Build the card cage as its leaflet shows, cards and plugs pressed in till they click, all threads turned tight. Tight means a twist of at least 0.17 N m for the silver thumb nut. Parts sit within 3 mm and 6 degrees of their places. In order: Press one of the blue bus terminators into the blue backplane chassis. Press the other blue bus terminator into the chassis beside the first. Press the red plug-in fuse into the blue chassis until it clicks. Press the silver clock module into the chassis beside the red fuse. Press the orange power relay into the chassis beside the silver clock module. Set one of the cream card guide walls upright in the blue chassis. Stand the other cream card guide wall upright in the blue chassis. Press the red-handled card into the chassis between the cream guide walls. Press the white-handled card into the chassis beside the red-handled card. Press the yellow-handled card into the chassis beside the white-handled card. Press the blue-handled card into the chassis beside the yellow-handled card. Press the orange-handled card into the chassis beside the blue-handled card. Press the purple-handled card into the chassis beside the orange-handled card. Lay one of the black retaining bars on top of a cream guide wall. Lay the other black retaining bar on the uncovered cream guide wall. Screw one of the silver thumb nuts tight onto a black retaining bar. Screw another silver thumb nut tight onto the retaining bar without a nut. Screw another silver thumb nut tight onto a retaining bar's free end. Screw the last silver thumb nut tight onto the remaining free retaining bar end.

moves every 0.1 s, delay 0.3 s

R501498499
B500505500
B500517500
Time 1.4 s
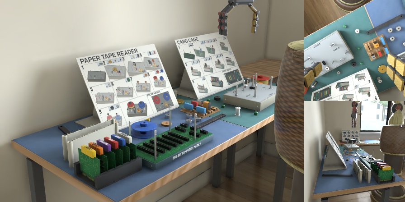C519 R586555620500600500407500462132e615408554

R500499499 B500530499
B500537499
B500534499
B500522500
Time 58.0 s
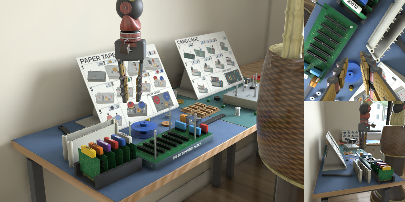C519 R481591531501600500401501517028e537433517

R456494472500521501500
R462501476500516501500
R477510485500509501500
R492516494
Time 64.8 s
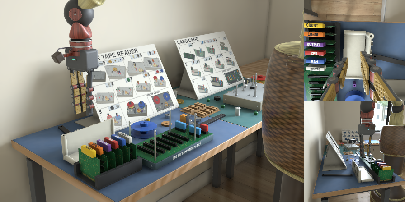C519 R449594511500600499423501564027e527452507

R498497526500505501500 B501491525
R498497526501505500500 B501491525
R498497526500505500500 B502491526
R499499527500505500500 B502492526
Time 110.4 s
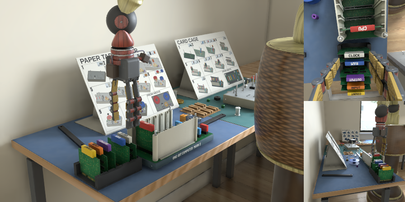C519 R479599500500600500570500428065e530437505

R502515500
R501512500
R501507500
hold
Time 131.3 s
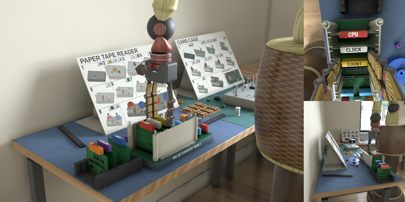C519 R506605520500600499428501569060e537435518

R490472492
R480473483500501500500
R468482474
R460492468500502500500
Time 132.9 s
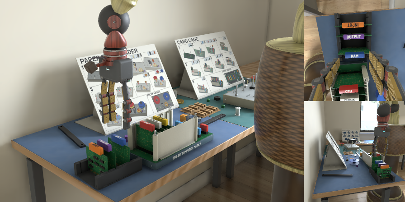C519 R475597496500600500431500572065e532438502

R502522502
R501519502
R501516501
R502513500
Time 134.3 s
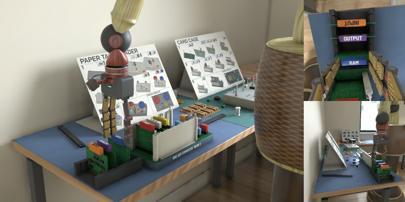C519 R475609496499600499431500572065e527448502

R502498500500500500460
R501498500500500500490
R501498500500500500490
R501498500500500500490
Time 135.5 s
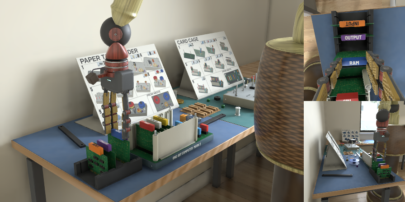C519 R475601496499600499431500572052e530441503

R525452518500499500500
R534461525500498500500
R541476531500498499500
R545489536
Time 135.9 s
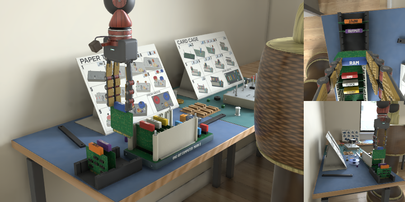C519 R480580500499600499430500572052e543424506

R547498537501499499500
R546500536501498499500
R542506533
R535513527501499499500
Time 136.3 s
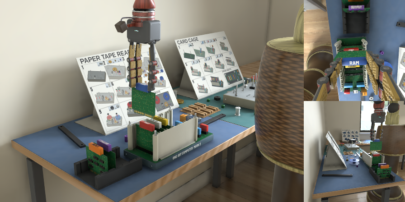C519 R495574512499600499429500570052e552416512

R521519516
R508520505
R501514500
hold
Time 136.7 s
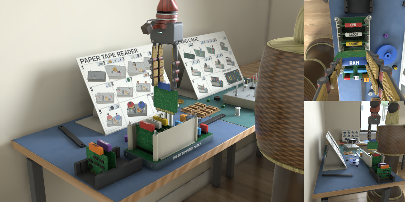C519 R512579525499600499427500569052e556414520

hold
R503497501500500501500
hold
hold
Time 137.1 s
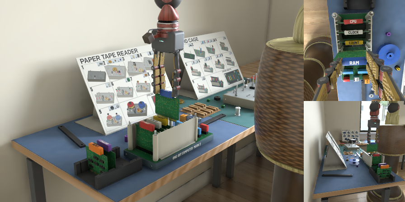C519 R511583525500600500427500569052e554417520

R500503500
R500507499501500500500
R501509499
R501508500
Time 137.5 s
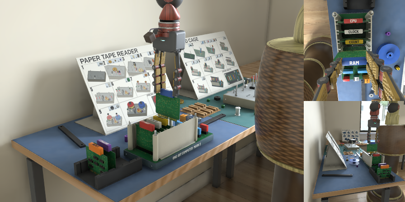C519 R512583525500600500427500569052e553417520

R502509500500500501500
R502512501
R502518500
R501523500
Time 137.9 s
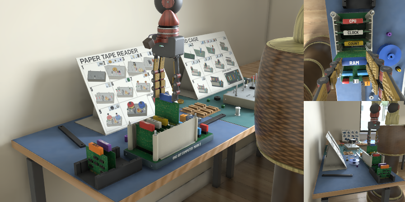C519 R511588525499600501427499569052e550420520

R501523500
R502519500
R501513500
R502510500
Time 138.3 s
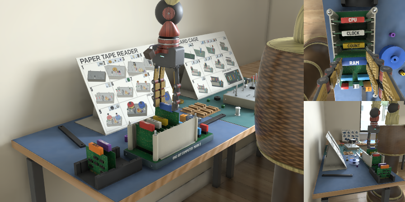C519 R511596525499600501427499569052e546425521

R502507500
R502507500
R501510500
R501514500
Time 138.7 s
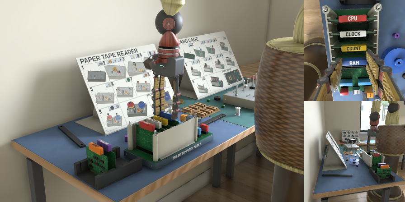C519 R511602525499600501428499569052e541432521

R501516501
R502514501
R502515502
hold
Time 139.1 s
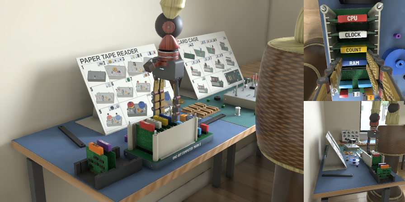C519 R511604525499600501427499569052e539434521

R503514501
R504511500
R504506500
R504502501
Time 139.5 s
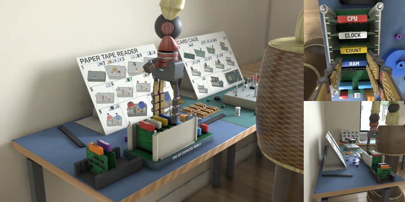C519 R511605525499600500427499569052e539435522

R503501501
hold
R503500501
hold
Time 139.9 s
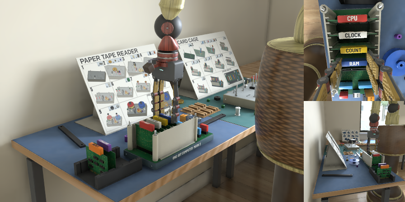C519 R511605525499600500427499569052e539434522

hold
R502499501
R501497500
hold
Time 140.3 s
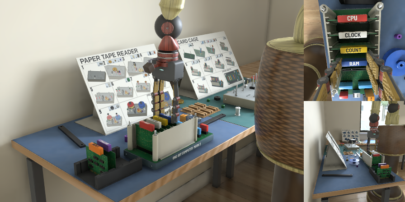C519 R511605525499600500427499569052e539434522

hold
hold
hold
R502498501500500501510
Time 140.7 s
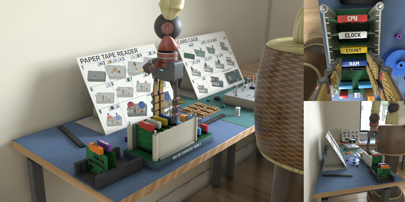C519 R511605525500600501427499569052e540434521

R502498501500500500508
hold
R501498500501500500500
hold
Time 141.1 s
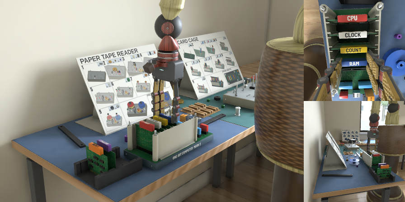C519 R511605525499600500427499569052e540434522

hold
R501497500
R501488500
R500478499500500500505
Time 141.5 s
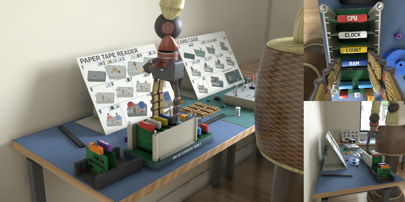C519 R511604525499600501428499569060e540434521

R490473490
R479476480
R466485470500501500500
R459495465
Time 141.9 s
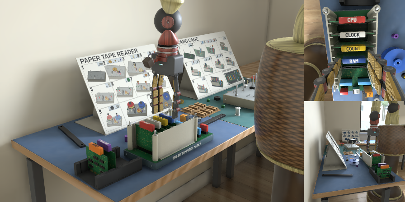C519 R510599524499600501428499569060e542430521

R457500463499501500500
R457499463499501500500
R458495464
R458491463499501501500
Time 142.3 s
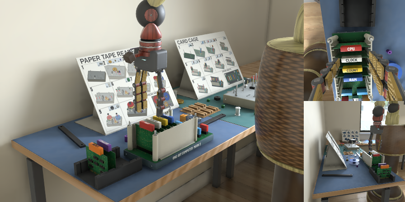C519 R493595510500600501428499570065e540430510

R459489463
R459490464499501500500
R461495466499501500500
R466502471
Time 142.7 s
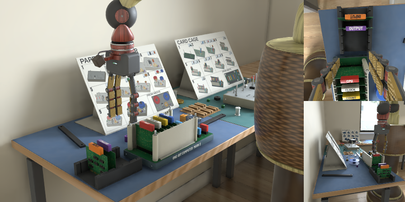C519 R475592494500600501429499571065e535436501

R480511482499501501500
R493516493
R501512500
R502503501
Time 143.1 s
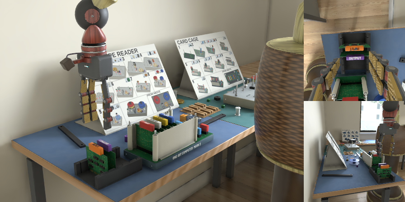C519 R461594482501600501430500572065e529444495

hold
hold
R501508499501500500500
R500517499502499499500
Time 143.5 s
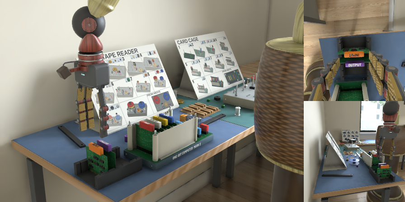C519 R461597482500600500431500572065e528446495

R501522500
R500518500
R502515501
R502512501
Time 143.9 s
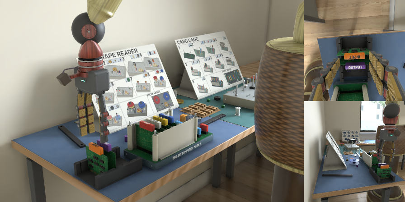C519 R460603482501600502430500571065e525452494

R502507501
hold
hold
hold
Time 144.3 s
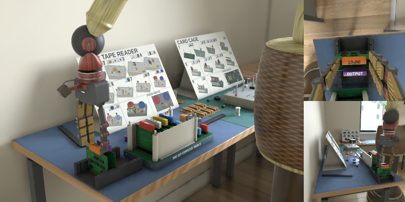C519 R460609482501600502430500571065e524456493

hold
R501498500500500500460
R501498500500500500460
R501498500500500500460
hold
R502498500500500500460
R502498500500500500460
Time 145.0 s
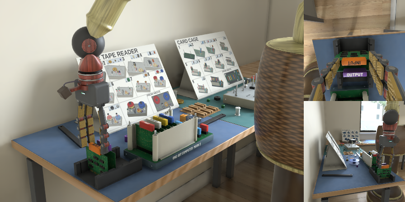C519 R460609482501600502430500571065e524456493

R502498500500500500490
R501498500500500500490
R501498500500500500490
hold
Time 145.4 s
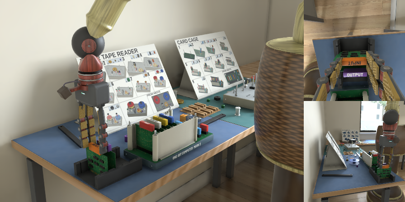C519 R460609482501600502430500571053e524456493

R502496500
R502488500
R502476501
R501462501
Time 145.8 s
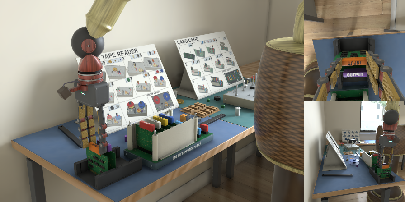C519 R460609482502600502430500571052e524456493

R501453500
R502450500500495500500
R503452501500488500500
R505459504500480499500
